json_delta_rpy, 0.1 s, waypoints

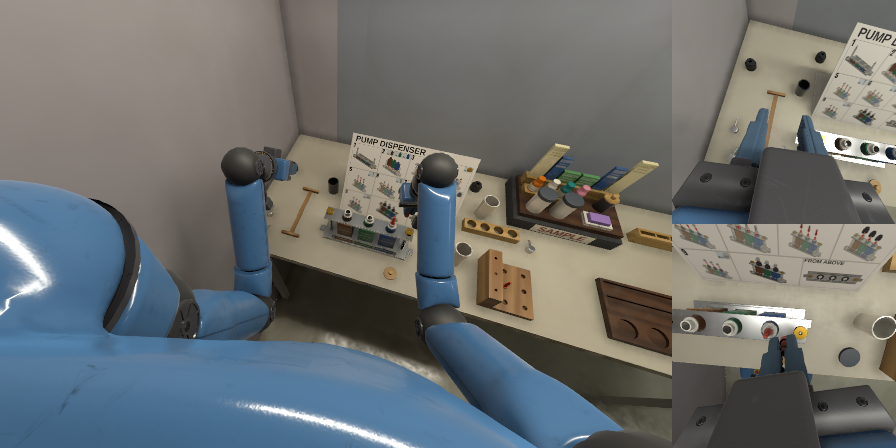R 568 -50 1043, 25 6 -97, 26 -97 1, 8. L 543 313 1122, 71 2 -71, 4 -100 0, 38. Base. Head 18 58. Camera 96 21 1653, 50 16 -85, 31 -95 0

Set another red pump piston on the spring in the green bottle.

{"right": {"position": {"x": -2.0, "y": 73.7, "z": -5.6}, "rotation": {"roll": 0.6, "pitch": 0.1, "yaw": 0.1}, "grip": 0.06}, "left": {"position": {"x": -0.6, "y": -0.2, "z": 0.1}, "rotation": {"roll": 0.3, "pitch": -0.1, "yaw": -0.5}}, "base": {"forward": -0.6, "left": -0.6, "turn_left": 0.0}, "head": {"pan": -0.1, "tilt": 0.0}}
